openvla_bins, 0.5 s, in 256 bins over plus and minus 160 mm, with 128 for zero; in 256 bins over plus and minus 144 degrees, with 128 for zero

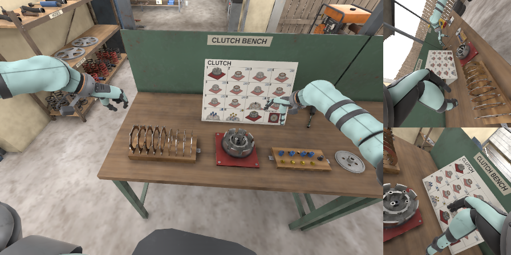R 349 -53 704, 0 67 74, -39 -68 62, 81, tips 13 -10 103, 18 89 104, 3 90 105. L -243 -68 561, -4 44 90, -93 30 -19, 10, tips 13 -23 104, 13 -54 105, 5 -37 62. Base. Head 11 47. Camera 703, 0 -67 -74

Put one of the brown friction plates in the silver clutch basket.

128 128 128 128 128 128 255 128 128 128 128 128 128 128 128 128 104 183 212 133 138 144 32 128 128 128 128 128 128 128 128 128 128 128 128 128 128
